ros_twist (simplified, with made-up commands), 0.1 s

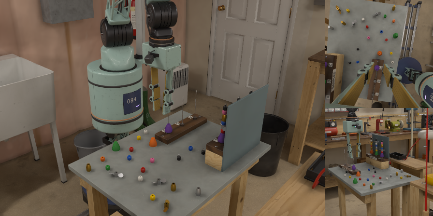R 554 -223 153, 0 0 -100, -100 0 0, 38. Camera 1332 -1043 682, -62 66 -43, 73 69 1

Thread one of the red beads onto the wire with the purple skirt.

twist: {linear: {x: -0.039, y: -0.190, z: -0.121}, angular: {x: 0.00, y: 0.00, z: 0.00}}
gripper: {position: 0.038}
